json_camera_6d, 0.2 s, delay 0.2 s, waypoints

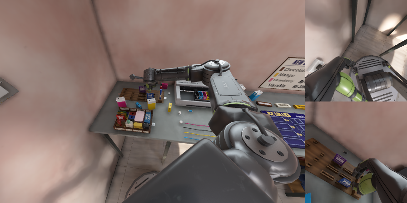R -19 -86 749, -1 64 76, 13 -76 64, 13, tips 15 33 124, 24 61 125, 7 61 125, -10 40 66, -22 39 59. L -205 608 513, 67 53 52, 53 15 -84, 96, tips 15 12 123, 21 -106 124, 4 -106 125, -13 -107 122, -28 -104 102. Base. Head -33 48. Camera 1420, 0 -67 -74
{"right": {"position": [-0.019, -0.086, 0.749], "rotation": [-0.992, -0.103, 0.075, 0.127, -0.758, 0.640], "gripper": 0.013, "thumb": [0.015, 0.033, 0.124], "index": [0.024, 0.061, 0.125], "middle": [0.007, 0.061, 0.125], "ring": [-0.010, 0.040, 0.066], "little": [-0.022, 0.039, 0.059]}, "left": {"position": [-0.205, 0.608, 0.513], "rotation": [0.519, -0.836, 0.179, 0.526, 0.148, -0.837], "gripper": 0.096, "thumb": [0.015, 0.012, 0.123], "index": [0.021, -0.106, 0.124], "middle": [0.004, -0.106, 0.125], "ring": [-0.013, -0.107, 0.122], "little": [-0.028, -0.104, 0.102]}, "base": [0.000, 0.000, 0.000], "head": [-0.572, 0.833]}

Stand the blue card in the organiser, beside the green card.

{"right": {"position": [-0.018, -0.075, 0.762], "rotation": [-0.993, -0.097, 0.071, 0.120, -0.761, 0.638], "gripper": 0.014, "thumb": [0.015, 0.033, 0.124], "index": [0.024, 0.060, 0.125], "middle": [0.007, 0.062, 0.125], "ring": [-0.010, 0.040, 0.066], "little": [-0.021, 0.039, 0.058]}, "left": {"position": [-0.206, 0.608, 0.513], "rotation": [0.519, -0.836, 0.178, 0.526, 0.148, -0.837], "gripper": 0.096, "thumb": [0.015, 0.012, 0.123], "index": [0.021, -0.106, 0.124], "middle": [0.004, -0.106, 0.125], "ring": [-0.013, -0.107, 0.122], "little": [-0.028, -0.104, 0.102]}, "base": [0.000, 0.000, -0.001], "head": [-0.571, 0.834]}
